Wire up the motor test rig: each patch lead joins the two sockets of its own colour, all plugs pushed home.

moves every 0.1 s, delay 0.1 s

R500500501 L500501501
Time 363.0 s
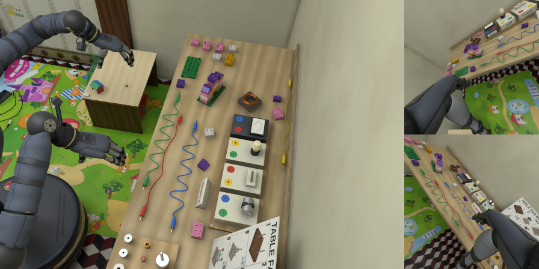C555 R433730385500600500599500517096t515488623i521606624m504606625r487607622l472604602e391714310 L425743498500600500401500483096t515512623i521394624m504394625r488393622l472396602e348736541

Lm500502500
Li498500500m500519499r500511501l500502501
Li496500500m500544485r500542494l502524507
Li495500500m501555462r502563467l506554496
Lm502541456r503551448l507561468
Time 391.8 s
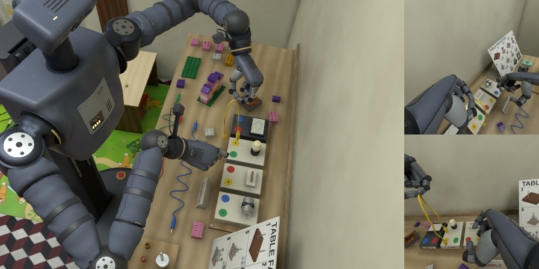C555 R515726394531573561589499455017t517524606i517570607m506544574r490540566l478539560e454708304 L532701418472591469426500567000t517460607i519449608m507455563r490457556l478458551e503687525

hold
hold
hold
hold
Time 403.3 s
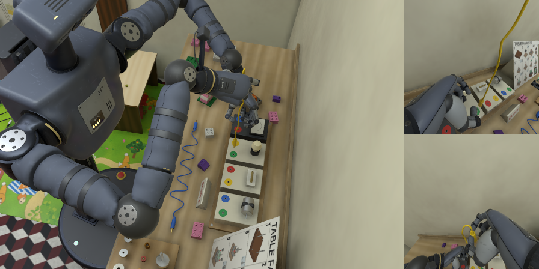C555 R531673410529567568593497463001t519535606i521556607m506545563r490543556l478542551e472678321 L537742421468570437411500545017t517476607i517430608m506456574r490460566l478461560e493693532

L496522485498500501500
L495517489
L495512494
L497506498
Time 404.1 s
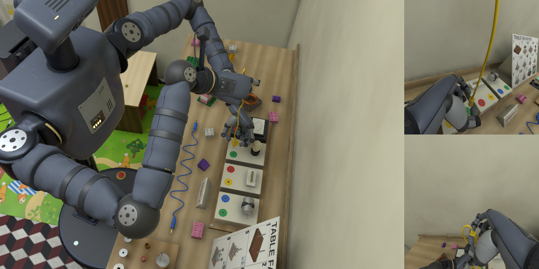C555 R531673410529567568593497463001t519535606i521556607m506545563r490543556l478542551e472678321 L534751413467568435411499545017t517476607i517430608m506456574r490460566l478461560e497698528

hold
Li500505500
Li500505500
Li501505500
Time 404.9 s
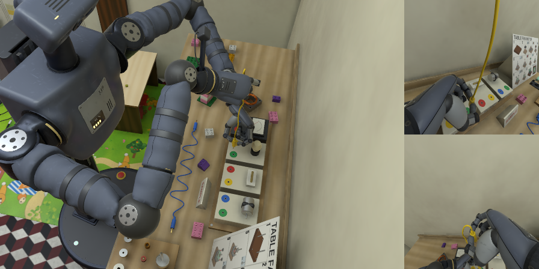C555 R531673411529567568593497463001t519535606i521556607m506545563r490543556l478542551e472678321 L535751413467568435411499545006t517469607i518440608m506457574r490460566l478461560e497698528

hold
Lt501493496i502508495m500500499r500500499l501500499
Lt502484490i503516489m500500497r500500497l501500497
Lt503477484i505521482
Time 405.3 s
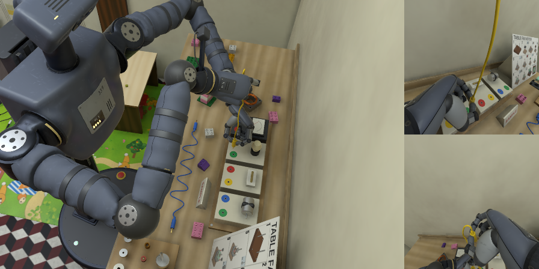C555 R531673410529567568593497463001t519535606i521556607m506545563r490543556l478542551e472678321 L534751413467568435411499545002t517467607i519443608m506457574r490460565l479461559e497698528

Lm500500497r500500497l501500497
Lt503476484i504524482m500500497r500500497l501500497
Lm500500497
Lm500500497r500500497l500500498
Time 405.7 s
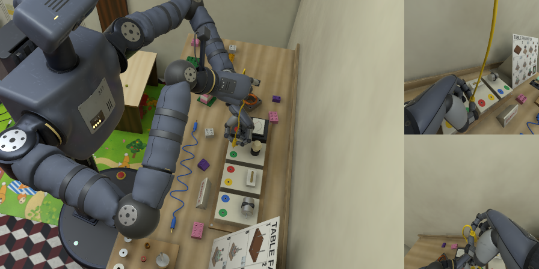C555 R531673411529567568593497463001t519535606i521556607m506545563r490543556l478542551e472678321 L535751413467568435411499545001t517466607i519443609m506456570r490460562l479461556e497698528

Li505524480m500500497r500499497l500500498
hold
R498505498 Lm500500497r500499498l500499498
R495513491500500499500
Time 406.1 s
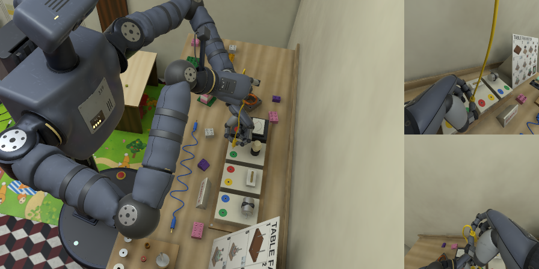C555 R531673410529567568593497463001t519535606i521556607m506545563r490543556l478542551e472678321 L534751413467568435411499545001t517466607i519443609m506456566r490459558l479461553e497698528

R491523484499500498500 L501501504500499499500
R488530478498500496500 L501501504500496498500m500499498r500499499l500499499
R486534475498499494500 L501501505500495498500
R486537475497499492500 L500501507500494498500
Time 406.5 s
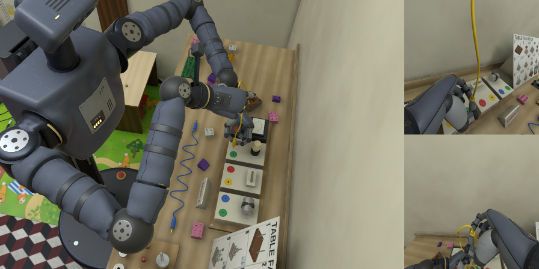C555 R528683402532567567593492463001t519535606i521556607m506545563r490543556l478542551e465688311 L535751413471569434409501541002t517466607i519443609m506456563r490459557l478459552e496698529

R487539478496499491500t502510496i500489494e462533467 L501500509500494497500r499499499l500499499
R489541482496499491500e461532472 L502501511499493496500
R492543487496499491500e461535477 L503502512500493496500
R495546491497500492500i497489492e461537481 L504503513500492497500
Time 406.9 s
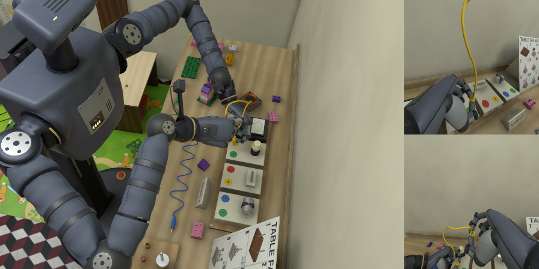C555 R523699392540565565591478465000t518535606i525555607m506545563r490543556l478542551e453703301 L535751416480570431406505533002t517466607i519443609m506455563r490458556l478458551e492698532

R497547493498500493500t503510495e461536485 L504504513500492498500
R498547495498499495500e462533488 L503504512500492498500
R498547496499499497500i500490494e464529492 L503504511501493498500
R500548496501500501500t502511495e468524494 L503506510501493499500
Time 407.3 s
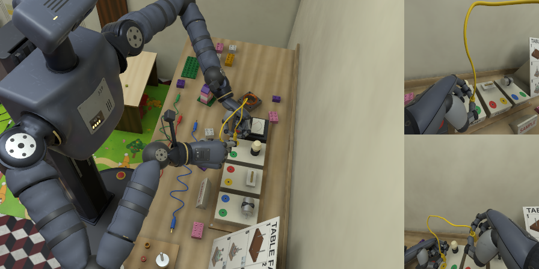C555 R522719389545563563589469467001t520534606i520555607m506545563r490543556l478542551e442717299 L536752421491571430403508522002t517466607i519443609m506455563r490458556l478458551e489697534

R503547497503500506500e475517495 L503508509502493501500
R507546499504499510500i502491495e483510496 L503509507502493503500
R511545500505499513500e490504497 L503510506501493504500
R514543502506500514500e497501499 L502510505501494504500
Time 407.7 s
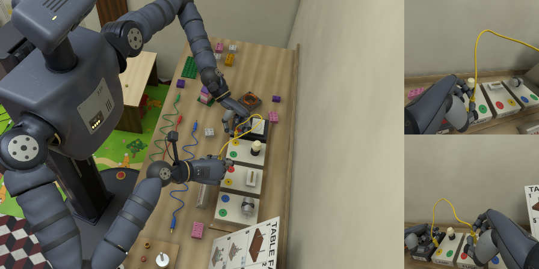C555 R523738387539564566592479467001t520534606i520555607m506545563r490543556l478542551e439723300 L538754424496573432401506512002t517466607i519443609m506455563r490458556l478458551e488698534

R515538503505500513500t501512494i501489494 L502508504501496503500
R515533502504500510500t501515492i501487492 L502506503501498502500
R513526502502500506500t501517490i502485490 L501505502
R509519502501500503500 L500504501500500501500
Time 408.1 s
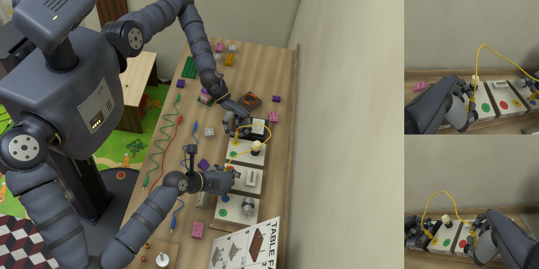C555 R529753388527565571594497466001t520535606i520555607m506545563r490543556l478542551e442725304 L538757425497574432400502507002t517466607i519443609m506455563r490458556l478458551e489699533

R506511502t501512494i502489493m500500499l500500499 L500503501
Rt501510496i502491495
R501502501i502491495
Rl501500500
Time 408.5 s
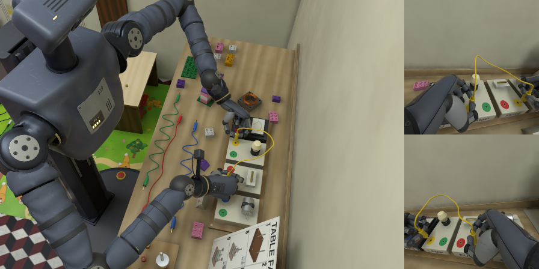C555 R531757389526565571594499466001t520535606i519555607m506546562r490543556l478542550e443726305 L538758425496574432400501507002t517466607i519443609m506455563r490458556l478458551e489700533

Ri500490494m500500501
hold
hold
Rt502512495i495489493 L501503502
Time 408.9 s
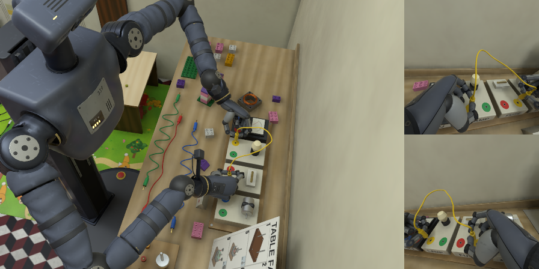C555 R531757389526565571594499466000t519535606i526553607m506545563r490543555l478542550e443726305 L538758425496574432400501507002t517466607i519443609m506455563r490458556l478458551e489700533

hold
hold
Rt503512494i500489494
hold
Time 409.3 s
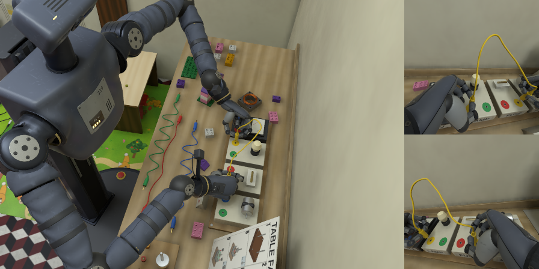C555 R531757389526565571594499466000t519535606i520554607m506546563r490543555l478542550e443726305 L539758425496574432400501507002t517466607i519443609m506455563r490458556l478458551e489700533

Ri501490495
Lt504476484i506524479r500499500
hold
Ri499488493
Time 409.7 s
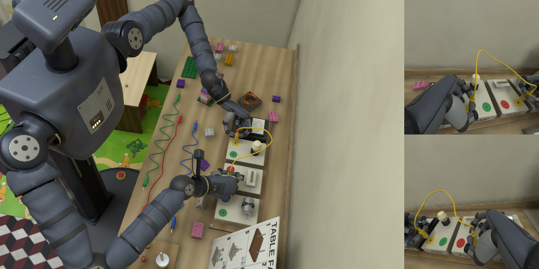C555 R531757389526565571594499466000t520540604i522550605m506546563r490543555l478542550e443726305 L539758425496574432400501507002t518466607i519443609m506455563r490457556l478458551e489700533

Rt499510495i499492496
Rt500512493i500490494
Rt501515491i503487492
Rt501518488i503484489
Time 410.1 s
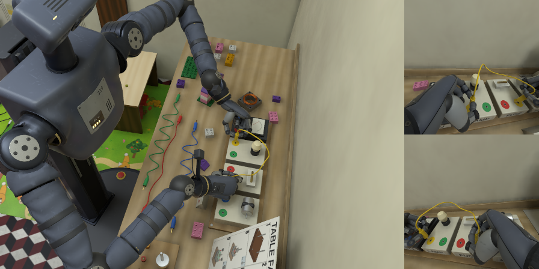C555 R531757389526565571594499466000t519540605i520550606m506546563r490543555l478542550e443726305 L539758425496574432400501507002t519466607i518444609m506455563r490457556l478458551e489700533

Rt502520486i504482487
Rt503523484i505480484
Rt503523483
Ri505479483
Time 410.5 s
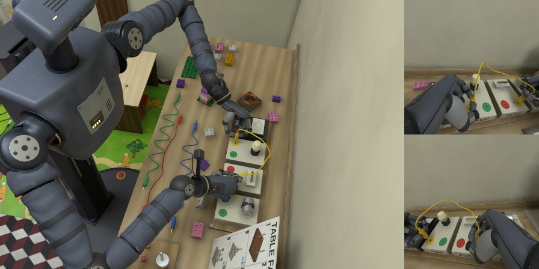C555 R531757389526565571594499466000t519541606i520550607m506546563r490543556l478542550e443726305 L539758425496574432400501507002t519466607i518444609m506455563r490457556l478458551e489700533

Rt503523482
Rt502521484i504481484m500499501r500500501l500500501
Rt500511492i502492492m500500502r500498503l501499503
Rt499496498i499507499m500499505r500499505l501498506
Rt498490502i498514501m500499506r500498505
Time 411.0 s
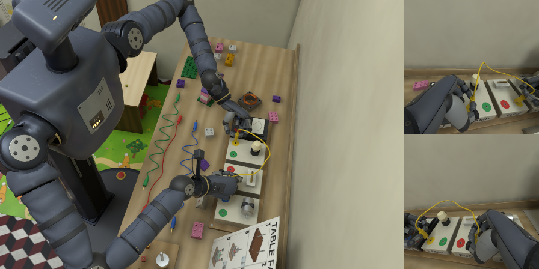C555 R531757389526565571594499466000t519541605i520551606m506545565r490542559l478541553e443726305 L539758425496574432400501507002t519466607i518444609m506455563r490457556l478458551e489700533

Rt499489503m500499505
Rt500492502m500500503r500500502l500500502
Rt500497499m500500502r500500502
Rm500500505r500500502l500500502
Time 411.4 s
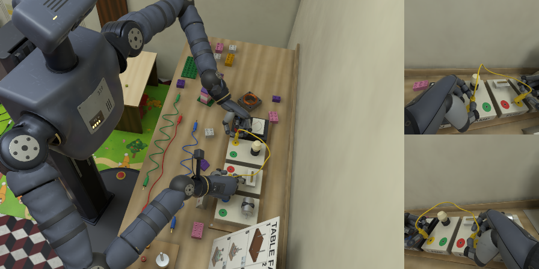C555 R531757389526565571594499466009t518530607i518564608m506544570r490541563l478540557e443726305 L539758425496574432400501507002t519466607i518444609m506455563r490457556l478458551e489700533

R500502500r500500502
Rm500500502r500500502
R500503500m500500501l500499501
R500504500 Lt501476484
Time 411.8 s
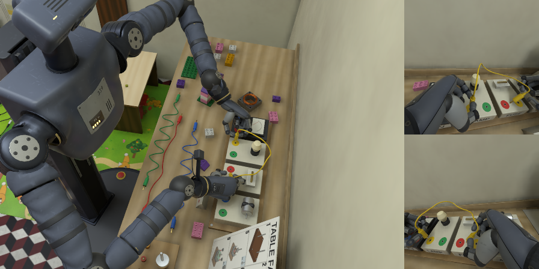C555 R531758388526565571594499466009t518530606i518564608m507544574r490541565l478540559e442726305 L539758425496574432400501507002t519466607i518444609m506455563r490457556l478458551e489700533

R500507500r500499501l501499501
R501508500
R501509501
R500507501
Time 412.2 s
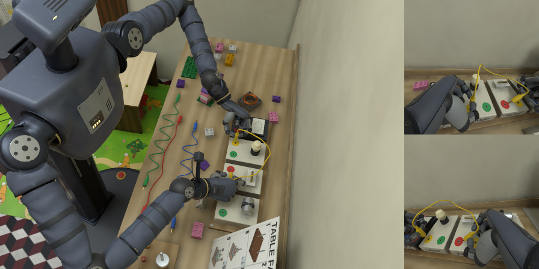C555 R531760388526565571594499466009t518530606i518564608m507544575r490540566l479539560e442727305 L539758425496574432400501507002t519466608i518444609m506455563r490457556l478458551e489700533

R500505501
hold
hold
hold
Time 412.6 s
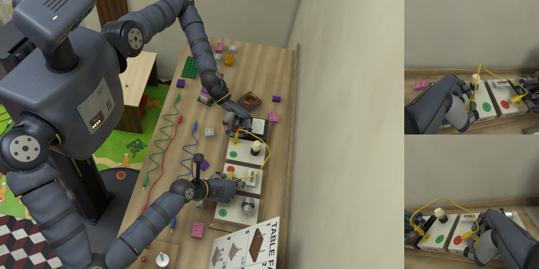C555 R531761388526565571594499466009t518530606i518564608m507544575r490540566l479539560e441728305 L539758425496574432400501507002t519466608i518444609m506455563r490457556l478458551e489700533

L501505501500500499500
L501508502
L500508502500500498500
L500507502500500498500
L501506501
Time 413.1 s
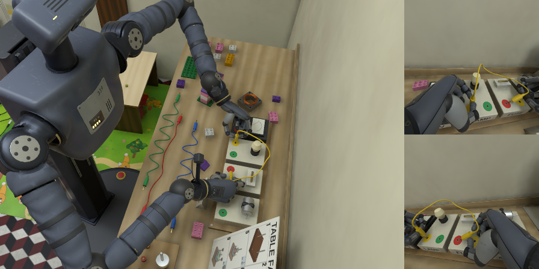C555 R531761388526565571594499466009t518530606i518564608m507544575r490540566l479539560e441728305 L539760425497574433400503507002t519466608i518444609m506455563r490457556l478458551e489702533

L501506501
L500506501
L500506502
hold
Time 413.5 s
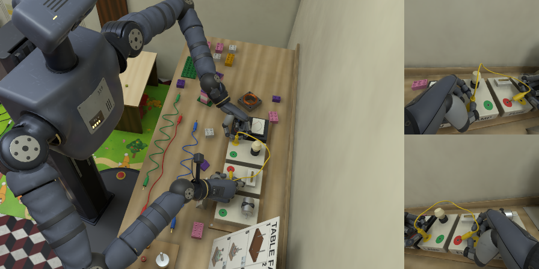C555 R531761388526565571594499466009t518530606i518564608m507544575r490540566l479539560e441728305 L539762425498574433400503507002t519466607i518444609m506455563r490457556l478458551e489703533

hold
Lt500476483i506524479
hold
hold
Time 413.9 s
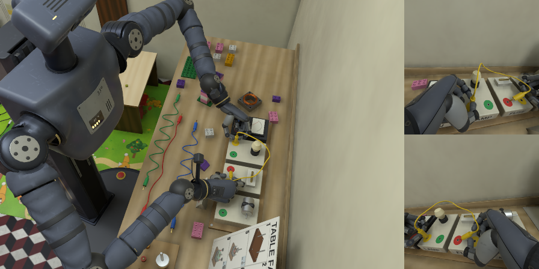C555 R531761388526565571594499466009t518530606i518564608m507544575r490540566l479539560e441728306 L539762425498574433400504507002t519466607i518444609m506455563r490457556l478458551e488703533

L500505502
L501506501
L501507501
L501506502
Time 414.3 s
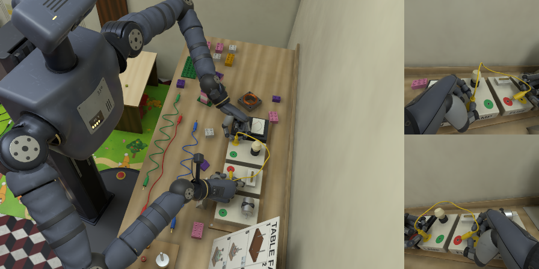C555 R531761388526565571594499466009t518530606i518564608m507544575r490540566l479539560e441728306 L539763425498574433400503507002t518466607i519444609m506455563r490457556l478458551e488703533

L501506502
hold
hold
L501503501t500478485i505523481
